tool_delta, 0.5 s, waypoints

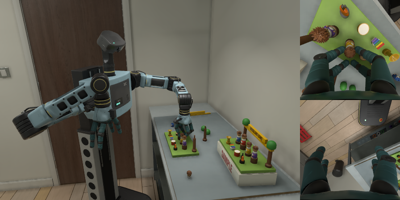R -189 382 735, 0 100 0, 42 0 91, 112, tips 19 -66 131, 19 66 131, -19 66 131, -19 -66 131. L 175 575 1094, -1 100 0, -69 0 72, 19, tips 19 17 130, 19 -18 130, -19 -9 128, -19 9 128. Base. Camera 652, -1 30 95, 100 5 0

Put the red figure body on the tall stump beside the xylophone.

R500500500500500500500t500500500i500500500m500500500r500500500 L500500500500500500515t500507501i500492501m500485504r500515504 B500500500
